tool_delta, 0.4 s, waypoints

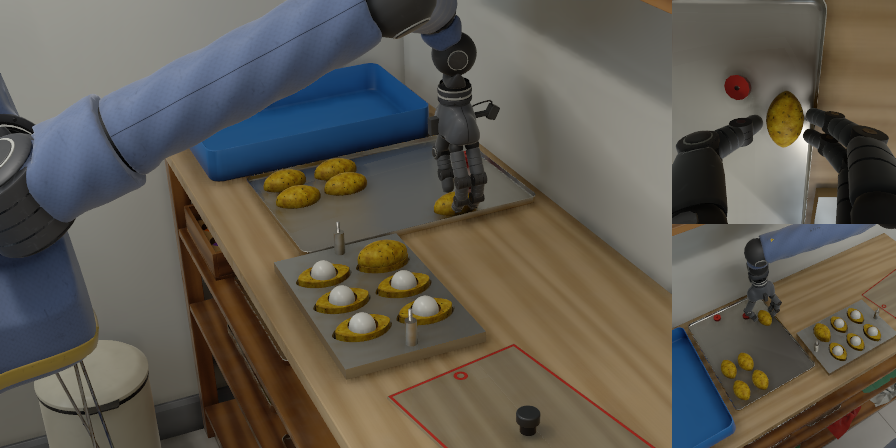R 163 920 1827, 1 100 0, 31 0 -95, 55, tips 0 -40 177, 15 38 178, -15 38 178. Base. Camera 958, -3 47 88, 100 6 0

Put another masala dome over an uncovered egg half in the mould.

R499493511500500500501t500500500i500500500m500500500 B500500500
